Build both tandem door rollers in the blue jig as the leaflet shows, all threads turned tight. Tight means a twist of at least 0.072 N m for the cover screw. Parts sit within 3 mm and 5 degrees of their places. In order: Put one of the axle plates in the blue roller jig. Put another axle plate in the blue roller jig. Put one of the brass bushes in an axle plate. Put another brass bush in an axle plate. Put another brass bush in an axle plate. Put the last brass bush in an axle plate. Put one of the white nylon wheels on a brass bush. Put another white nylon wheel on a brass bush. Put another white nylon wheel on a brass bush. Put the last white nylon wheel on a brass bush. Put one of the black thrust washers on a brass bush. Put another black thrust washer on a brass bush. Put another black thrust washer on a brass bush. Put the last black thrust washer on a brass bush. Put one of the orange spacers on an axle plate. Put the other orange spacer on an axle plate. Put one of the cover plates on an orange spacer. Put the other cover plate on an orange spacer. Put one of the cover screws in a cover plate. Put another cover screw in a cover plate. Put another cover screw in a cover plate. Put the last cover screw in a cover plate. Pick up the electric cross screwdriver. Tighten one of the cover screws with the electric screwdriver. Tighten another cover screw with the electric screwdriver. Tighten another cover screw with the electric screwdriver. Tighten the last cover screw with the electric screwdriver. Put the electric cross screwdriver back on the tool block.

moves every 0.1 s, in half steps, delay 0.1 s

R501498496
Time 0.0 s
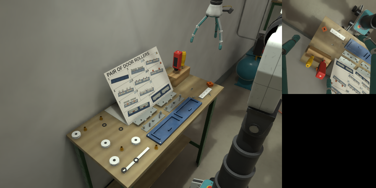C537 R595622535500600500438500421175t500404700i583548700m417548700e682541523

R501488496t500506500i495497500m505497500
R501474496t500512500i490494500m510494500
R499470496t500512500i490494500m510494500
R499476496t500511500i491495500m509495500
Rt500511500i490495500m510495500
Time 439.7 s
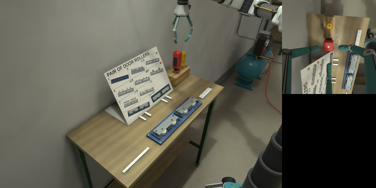C537 R556625553500600499538499408061t500463699i532518699m468519699e644576547

done
